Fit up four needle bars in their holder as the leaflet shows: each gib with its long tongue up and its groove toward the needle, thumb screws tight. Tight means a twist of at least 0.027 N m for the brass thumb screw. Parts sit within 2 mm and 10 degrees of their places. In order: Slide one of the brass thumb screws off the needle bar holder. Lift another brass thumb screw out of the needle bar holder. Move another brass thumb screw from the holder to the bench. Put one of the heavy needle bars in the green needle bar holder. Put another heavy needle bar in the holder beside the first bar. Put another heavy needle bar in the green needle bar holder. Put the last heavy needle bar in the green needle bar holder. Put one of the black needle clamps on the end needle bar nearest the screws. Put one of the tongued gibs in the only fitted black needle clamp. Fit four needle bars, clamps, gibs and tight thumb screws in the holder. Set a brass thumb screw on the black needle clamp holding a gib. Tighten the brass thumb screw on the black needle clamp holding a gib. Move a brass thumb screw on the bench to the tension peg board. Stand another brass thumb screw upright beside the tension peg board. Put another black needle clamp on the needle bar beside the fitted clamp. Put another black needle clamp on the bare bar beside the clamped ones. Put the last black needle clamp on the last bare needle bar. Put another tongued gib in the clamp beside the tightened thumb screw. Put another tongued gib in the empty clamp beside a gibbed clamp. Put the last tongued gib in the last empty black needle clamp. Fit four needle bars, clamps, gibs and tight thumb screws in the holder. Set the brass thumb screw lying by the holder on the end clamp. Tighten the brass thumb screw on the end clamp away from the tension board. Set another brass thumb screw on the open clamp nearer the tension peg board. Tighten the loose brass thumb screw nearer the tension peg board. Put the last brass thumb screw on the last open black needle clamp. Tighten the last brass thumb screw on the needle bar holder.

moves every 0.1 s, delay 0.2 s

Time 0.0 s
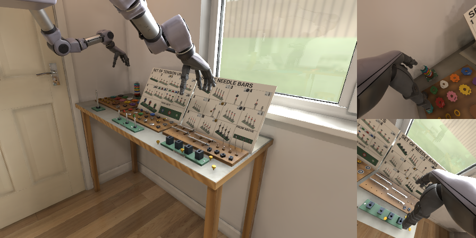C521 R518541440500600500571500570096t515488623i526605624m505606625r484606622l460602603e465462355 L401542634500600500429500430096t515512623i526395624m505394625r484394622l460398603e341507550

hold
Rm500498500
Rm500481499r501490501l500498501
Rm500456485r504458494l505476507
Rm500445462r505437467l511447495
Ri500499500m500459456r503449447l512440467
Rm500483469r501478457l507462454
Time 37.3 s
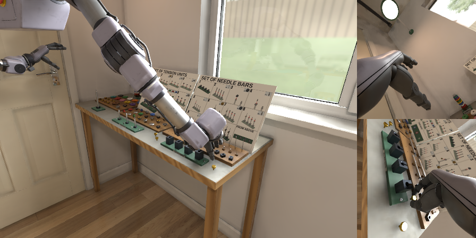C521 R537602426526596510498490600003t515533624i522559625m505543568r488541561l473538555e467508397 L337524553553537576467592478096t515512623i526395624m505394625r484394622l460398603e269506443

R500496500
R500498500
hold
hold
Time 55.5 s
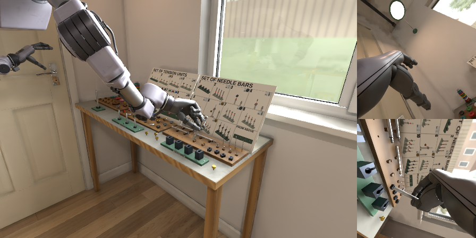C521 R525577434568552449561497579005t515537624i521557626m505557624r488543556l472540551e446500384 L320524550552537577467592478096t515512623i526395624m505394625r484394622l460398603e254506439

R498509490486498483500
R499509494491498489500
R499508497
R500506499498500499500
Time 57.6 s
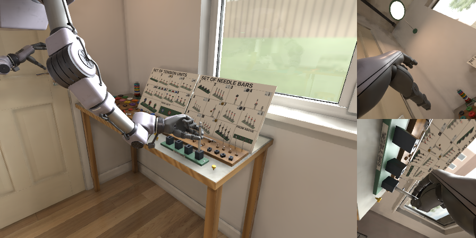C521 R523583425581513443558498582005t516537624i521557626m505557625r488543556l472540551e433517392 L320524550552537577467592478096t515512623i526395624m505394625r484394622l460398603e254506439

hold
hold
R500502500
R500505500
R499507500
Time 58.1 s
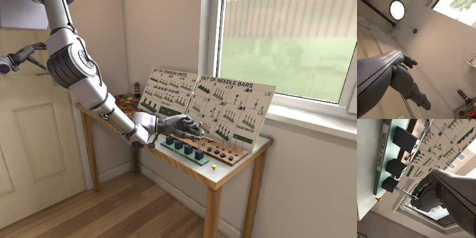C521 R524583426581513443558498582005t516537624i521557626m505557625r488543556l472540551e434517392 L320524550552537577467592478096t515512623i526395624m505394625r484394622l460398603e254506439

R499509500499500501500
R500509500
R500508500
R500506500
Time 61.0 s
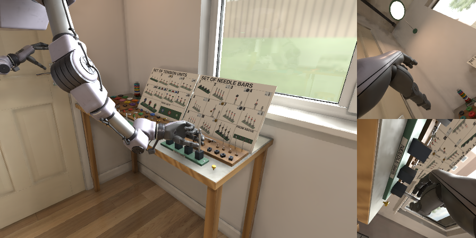C521 R523589426581513443558499582023t515528624i522566625m505565625r489540566l473538559e432521396 L320524550552537577467592478096t515512623i526395624m505394625r484394622l460398603e254506439

R493493515505501506500
R497490521508502511500
R502487527511502516500
R506487531513502522500
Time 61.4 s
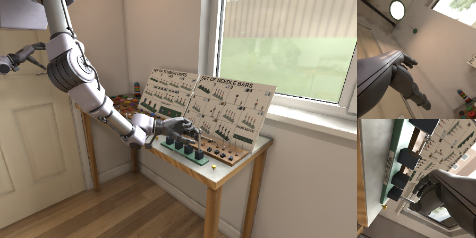C521 R521588431580521443558499581023t515528624i522566625m505565625r489540566l473538559e431521395 L320524550552537577467592478096t515512623i526395624m505394625r484394622l460398603e254506439

R508489533513500526500
R507493532511498528500
R504497529510496529500
R500500524508494529500
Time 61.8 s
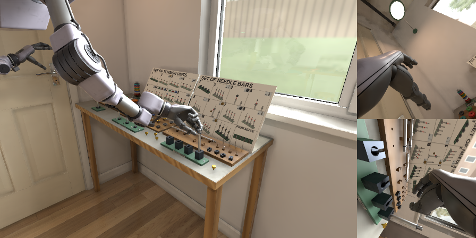C521 R523584444566555449559503581023t515528624i522566625m505565625r489540566l473538559e438514391 L320524550552537577467592478096t515512623i526395624m505394625r484394622l460398603e254506439

R499502518507494529500
R499504514507496528500
R500506512510499526500
R502507512513503524500
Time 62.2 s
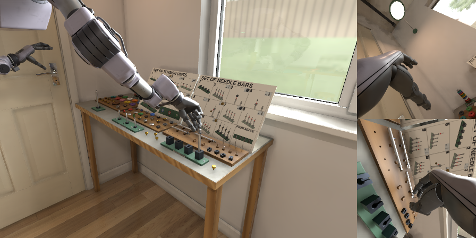C521 R522586454542582462548516586023t515528624i522566625m505565625r489540566l473538559e452503391 L320524550552537577467592478096t515512623i526395624m505394625r484394622l460398603e254506439

R509507511516508522500
R517506512519513519500
R523507511520517515500
R526509508519519511500
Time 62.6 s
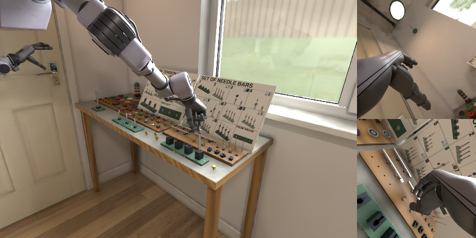C521 R524589459510597479548514587023t515528624i522566625m505565625r489540566l473538559e461496395 L320524550552537577467592478096t515512623i526395624m505394625r484394622l460398603e254506439

R523509504515518507500
R519507501509514504500
R512506499505508502500
hold
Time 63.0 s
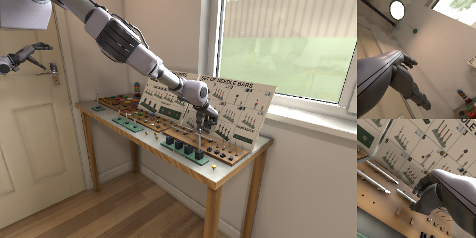C521 R533592463494600503567501574023t515528624i522566625m505565625r489540566l473538559e463501402 L320524550552537577467592478096t515512623i526395624m505394625r484394622l460398603e254506439

R501501499500501500500
hold
hold
R500502500
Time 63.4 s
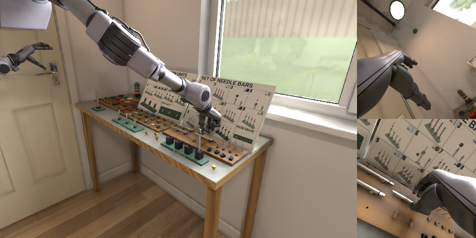C521 R535593463493600506571500571023t515528624i522566625m505565625r489540566l473538559e463503404 L320524550552537577467592478096t515512623i526395624m505394625r484394622l460398603e254506439

R500505500
R500508500
R500511500
R500512499
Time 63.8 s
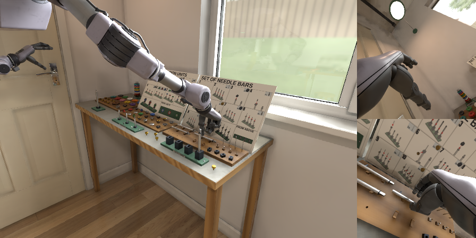C521 R535595463493600506571500571023t515528624i522566625m505565625r489540566l473538559e463504405 L320524550552537577467592478096t515512623i526395624m505394625r484394622l460398603e254506439

R500513500
R500510500
R500507500
hold
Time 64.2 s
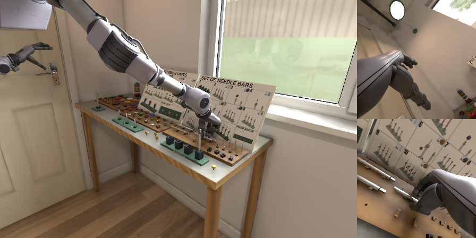C521 R535600463493600506571500571023t515528624i522566625m505565625r489540566l473538559e461508409 L320524550552537577467592478096t515512623i526395624m505394625r484394622l460398603e254506439

hold
hold
Rt500504500i500497500m500497500
Rt500505500i500495500m500495500
Rt500505500
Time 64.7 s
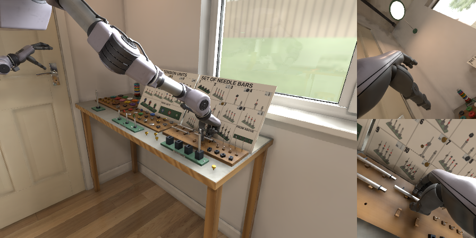C521 R535601463494600506571500571023t515528624i522566625m505565625r489540566l473538559e461510410 L320524550552537577467592478096t515512623i526395624m505394625r484394622l460398603e254506439

Rt500505500i500495500m500495500
Rt500504500i500495500m500495500
Rt500504500i500495500
Rt501505498i500498499m500498499
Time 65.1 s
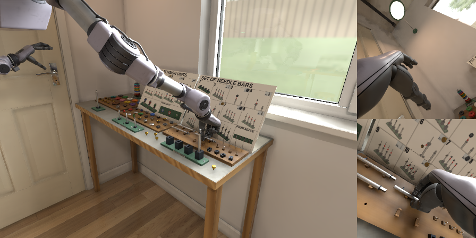C521 R535601463494600506571500571010t515534624i522560625m505559625r489540566l473538559e461510410 L320524550552537577467592478096t515512623i526395624m505394625r484394622l460398603e254506439

Rt501512496i500495498m500495498r500500498l500500498
Rt502516494i499493497m500493496r500500497
Rl500500497
Rr500500497
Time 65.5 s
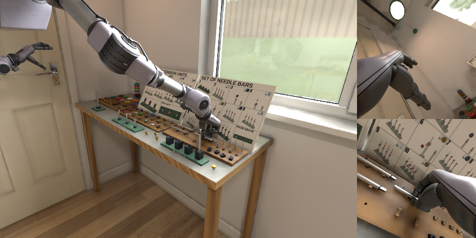C521 R535601462494600506571500571005t515537624i521558625m505557625r489540565l473538558e461510410 L320524550552537577467592478096t515512623i526395624m505394625r484394622l460398603e254506439

Rr500500497l500500498
R500500500l500500498
R500499500i499493497r500500497l500500498
R500497500
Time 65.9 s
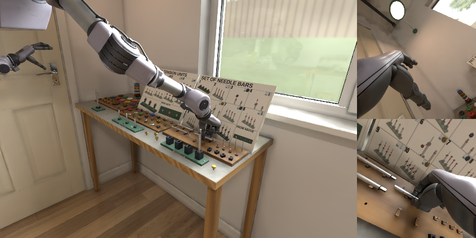C521 R535601462494600506571500571004t515538624i521557625m505557624r489540561l473538556e461510410 L320524550552537577467592478096t515512623i526395624m505394625r484394622l460398603e254506439

R501492499498499499500r500501497l500501498
R502486497495496497500
R503479493490492494500t502516494i499492497m500493497l500501498
R505474488484487490500r500501499l500501498
